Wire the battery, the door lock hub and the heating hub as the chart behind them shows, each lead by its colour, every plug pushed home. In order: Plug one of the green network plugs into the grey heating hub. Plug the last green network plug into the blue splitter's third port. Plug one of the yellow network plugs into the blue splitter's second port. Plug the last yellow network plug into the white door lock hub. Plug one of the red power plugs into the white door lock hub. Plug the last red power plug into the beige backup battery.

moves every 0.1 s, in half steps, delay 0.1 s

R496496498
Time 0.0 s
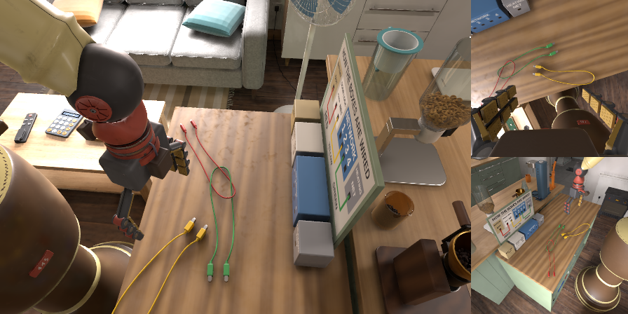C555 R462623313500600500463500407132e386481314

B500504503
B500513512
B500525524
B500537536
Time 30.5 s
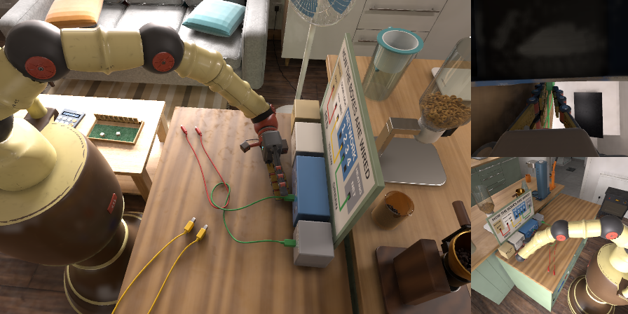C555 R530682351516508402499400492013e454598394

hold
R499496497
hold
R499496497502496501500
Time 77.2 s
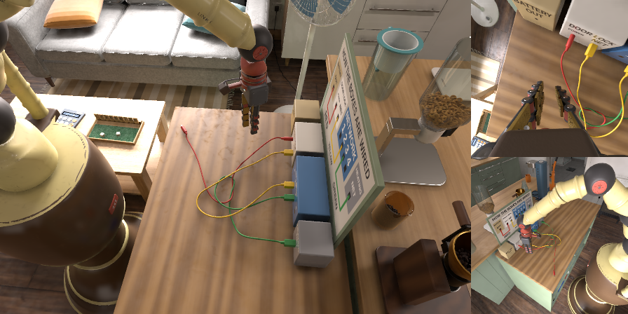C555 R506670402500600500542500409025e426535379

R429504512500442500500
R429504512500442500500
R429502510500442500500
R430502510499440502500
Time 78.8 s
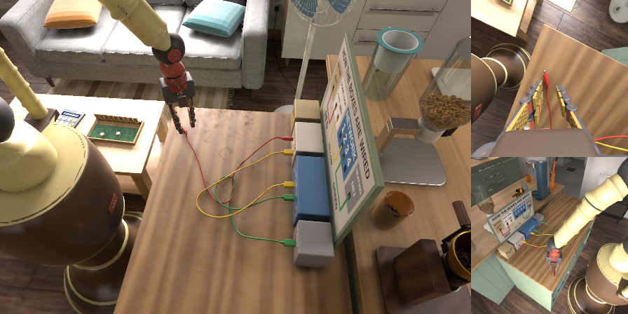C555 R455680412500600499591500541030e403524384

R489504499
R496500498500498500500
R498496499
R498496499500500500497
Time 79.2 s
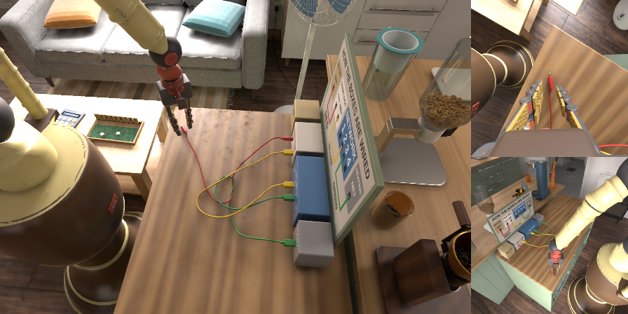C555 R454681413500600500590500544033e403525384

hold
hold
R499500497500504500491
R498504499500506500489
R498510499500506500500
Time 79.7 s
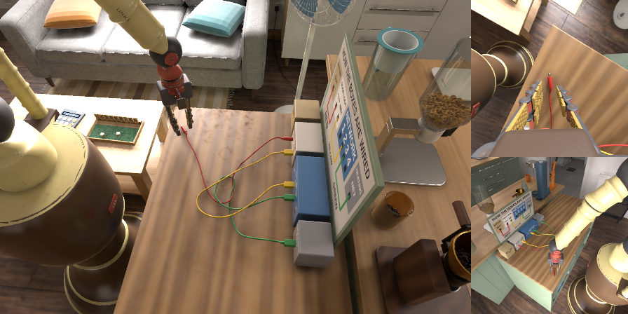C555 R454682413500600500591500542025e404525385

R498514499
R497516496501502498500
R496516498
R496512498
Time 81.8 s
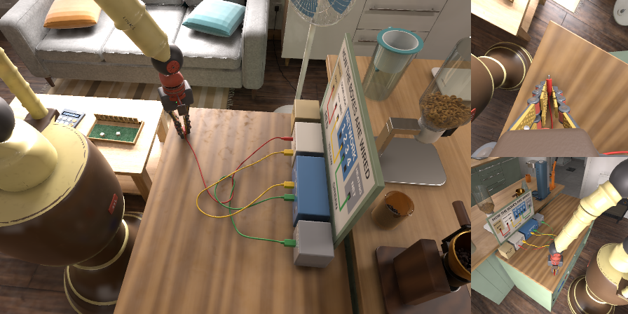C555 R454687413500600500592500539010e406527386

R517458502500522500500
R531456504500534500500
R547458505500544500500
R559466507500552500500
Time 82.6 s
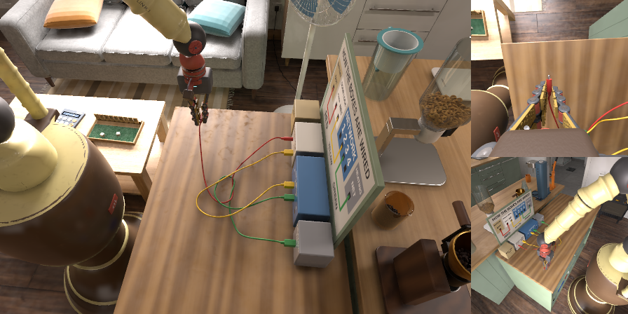C555 R473674415500600500598500480010e410527384

R568478507501560498500
R570480507500560500500
R569486509500562500500
R567494508501562498500
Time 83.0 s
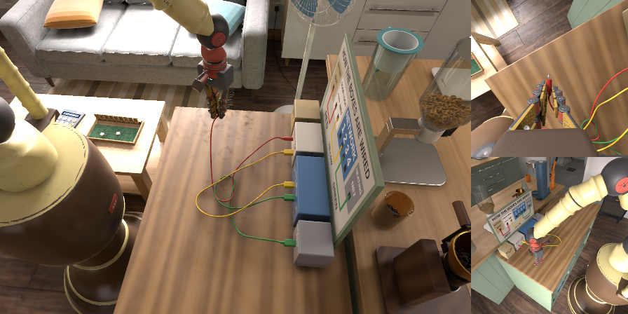C555 R487670417499600500580500440010e417531385

R567500508499560497500
R568502507499560497500
R567504508501560498500
R569506509501562498500
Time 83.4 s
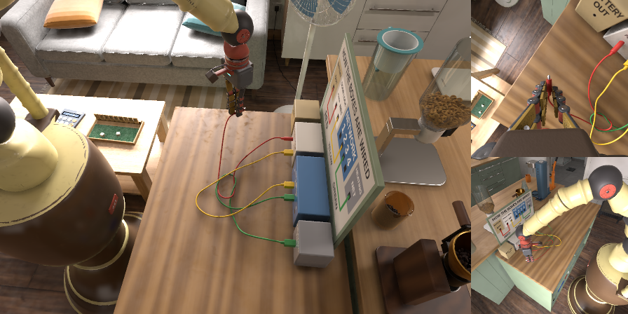C555 R502671419500600499547499412010e426538387

R568506507501560498500
R566508506501556498500
R564508505501550498500
R559512502501540498500
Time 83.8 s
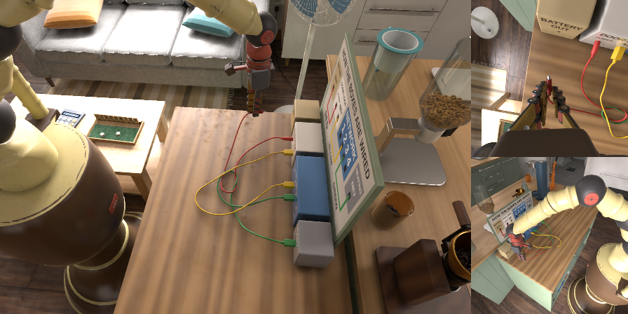C555 R516673421500600500508500400010e435546389

R558516500501526498500
R548516497501512498500
R540518495501504498500
R526512497
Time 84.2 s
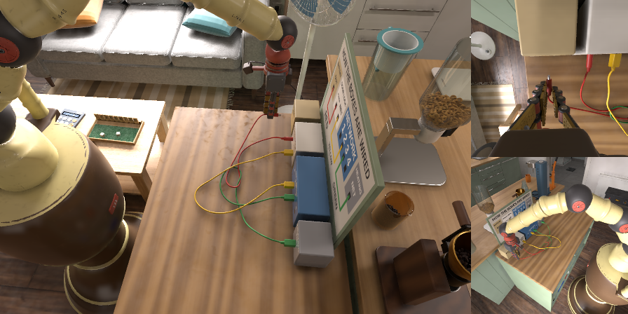C555 R528677421499600500491500400010e443555389

R514504498
R505498498
hold
hold
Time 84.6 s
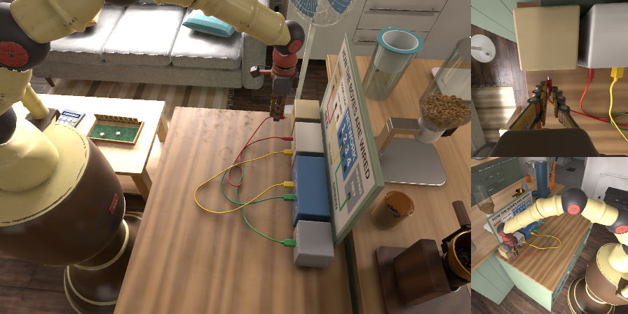C555 R531679421500600500491500400010e444557389

hold
R502496496
R506496496
R511496496
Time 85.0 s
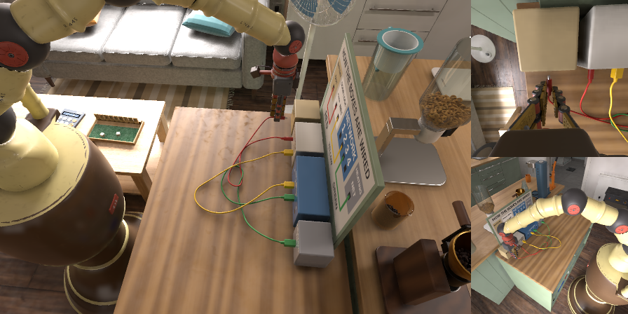C555 R532679420500600500491500400010e445557389

R511498496
R511498496
R508496497
R508494497
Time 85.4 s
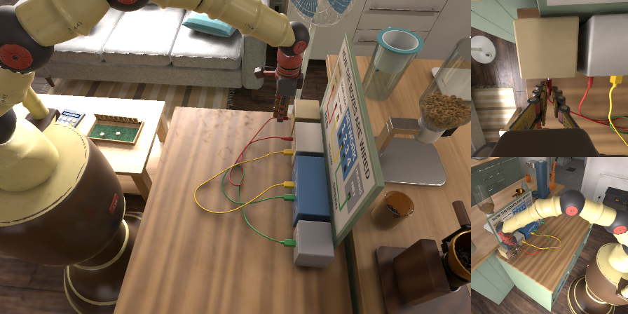C555 R535679420500600500491500400010e446559389

R508494497
R511496496
R512496497
R512496497
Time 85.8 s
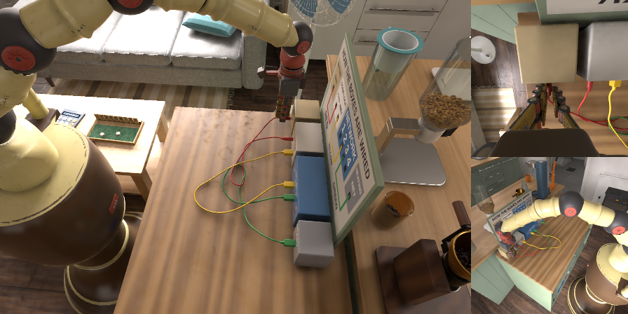C555 R536679420499600500491500400010e447561389

R515496496
R517496497
R520496496
R518496495
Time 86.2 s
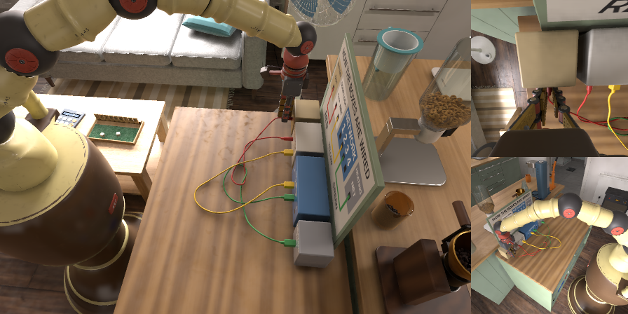C555 R538679420498600500491500400010e449563389

R498496499501500498500
hold
hold
R499496497499500497500
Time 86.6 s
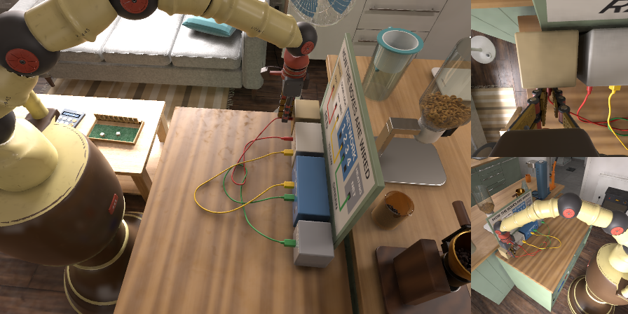C555 R538679420499600500491500400010e449563389

hold
hold
R497494496
R495494497
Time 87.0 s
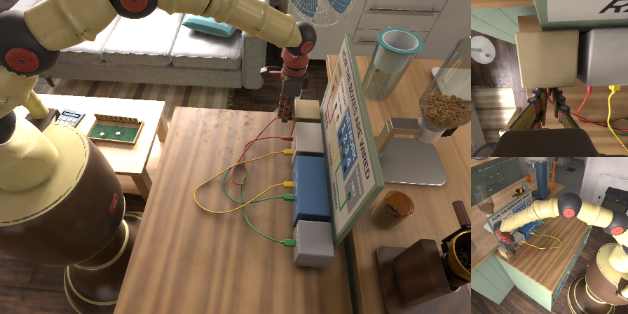C555 R538679420499600500492500400010e448562389

R495494497499502497500
hold
hold
R496496498
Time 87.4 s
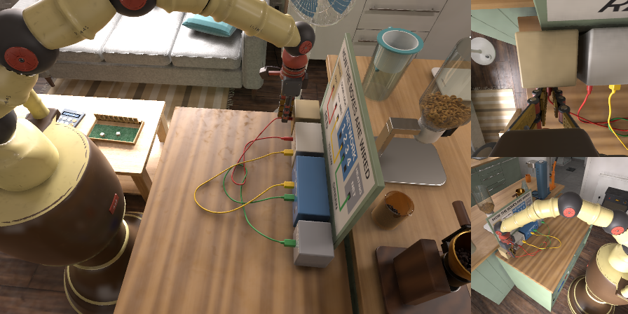C555 R538679420500600499491499400010e448561389

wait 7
R496496498500500500514
R496496498500500500511
hold
hold
hold
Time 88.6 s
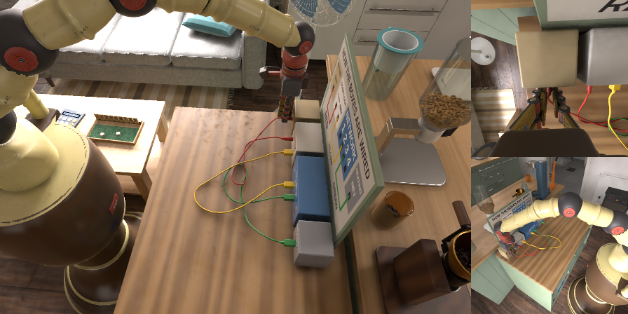C555 R538679420500600499491499400012e448562389

hold
hold
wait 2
R496492498
R495484497
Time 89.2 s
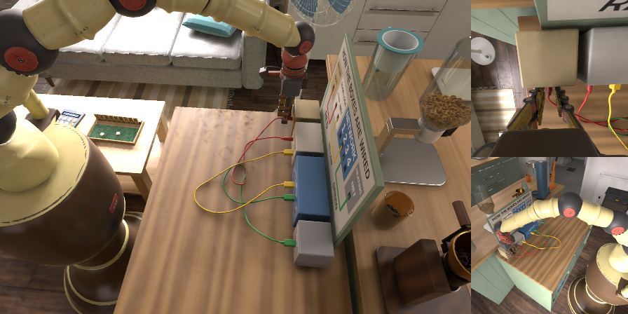C555 R538679420500600499491499400021e448562389

R485472499
R473462500500500500506
R452450503
R431442504502500501521
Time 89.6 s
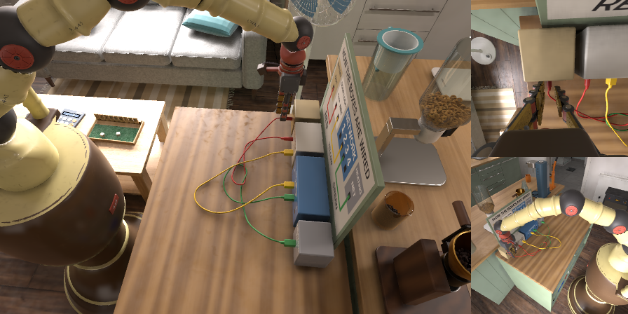C555 R534674420500600499491499400021e443555389

R414432507
R405426507500500500534
R410426507
R420432505499500502531
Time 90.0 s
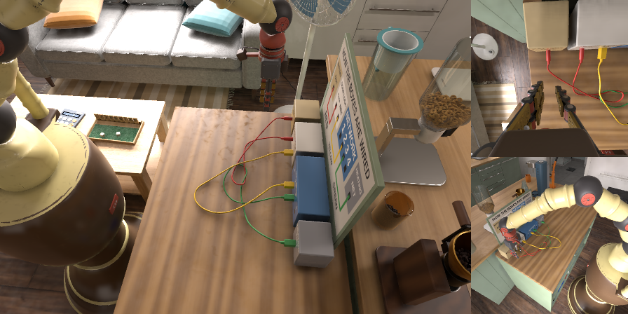C555 R517660422502600500491500400033e428538387

R440448504
R462462501
R478480500
hold
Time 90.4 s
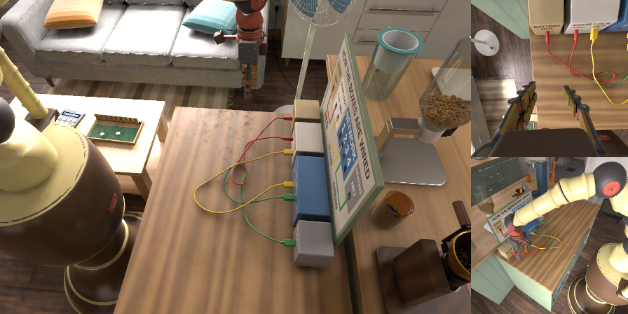C555 R506651423501600500491500400060e420531386

hold
hold
hold
hold
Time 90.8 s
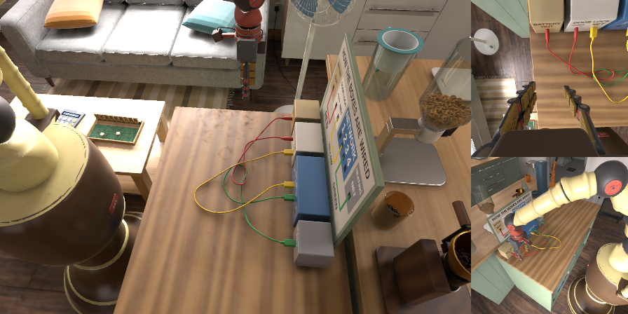C555 R506651423500600500491500400060e420531386

hold
hold
hold
hold
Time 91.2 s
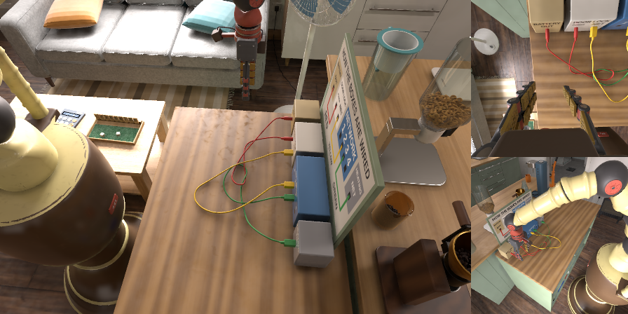C555 R506651423500600500491500400060e420531386

hold
hold
hold
hold
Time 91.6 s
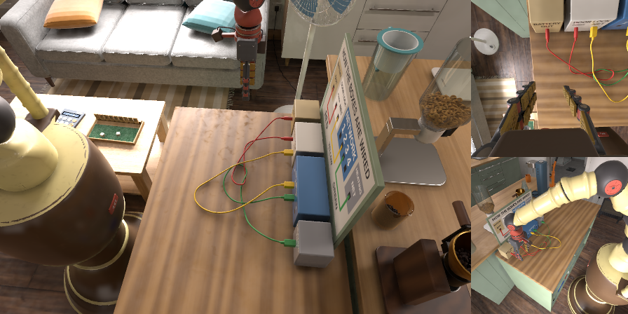C555 R506651423500600500491500400060e420531386

done
